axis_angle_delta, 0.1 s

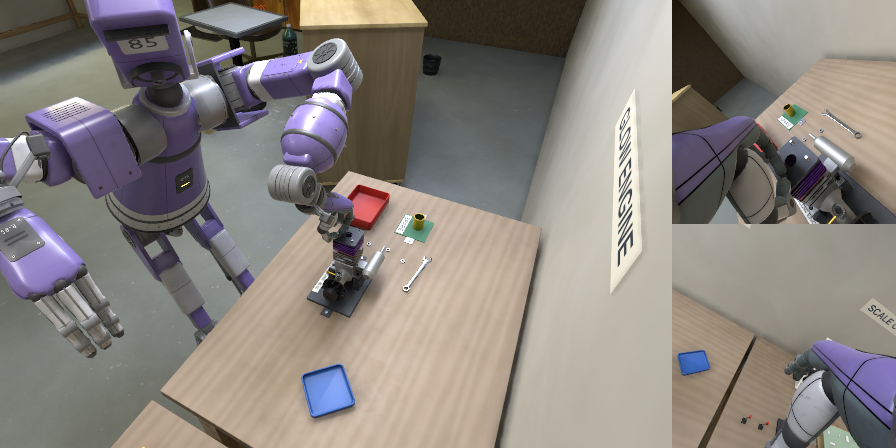R 447 -382 385, 0 0 -100, 100 0 0, 96, tips 15 -12 123, 21 106 124, 4 106 125, -13 107 122. L 474 89 159, 0 -1 -100, -7 -100 1, 0, tips 17 -35 105, 19 -56 108, 6 -44 63, -10 -42 56. Base. Camera 876 -425 796, -46 58 -68, 79 61 -1

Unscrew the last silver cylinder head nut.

right position: 0.1 0.0 0.0
left position: 0.0 0.0 -0.1; rotation: 0.03 0.02 1.00 16.5; thumb: 0.1 -0.7 -0.3; index: 0.1 0.6 -0.4; middle: 0.0 0.0 0.0; ring: 0.0 0.0 0.0
base: 0.0 0.0 0.0
